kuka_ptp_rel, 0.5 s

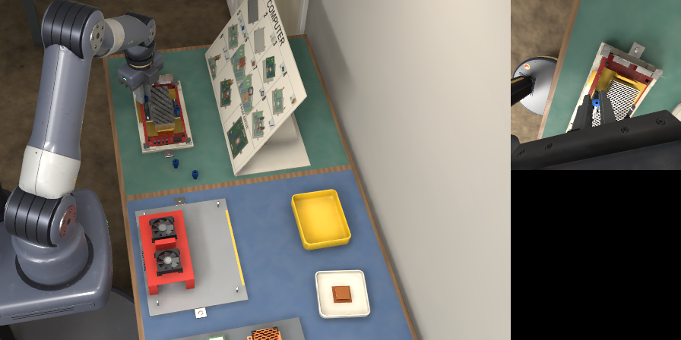R joints -60 44 81 0 54 -69, 302 425 878, 0 0 -100, 77 64 0, 14. Torso joints 484. Base. Camera 236 -845 2269, 17 57 -80, 98 -21 6

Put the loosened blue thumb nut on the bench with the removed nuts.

PTP_REL {A1 0.01, A2 -0.48, A3 0.20, A4 0.10, A5 0.23, A6 -12.34}
GRIP(9.6)
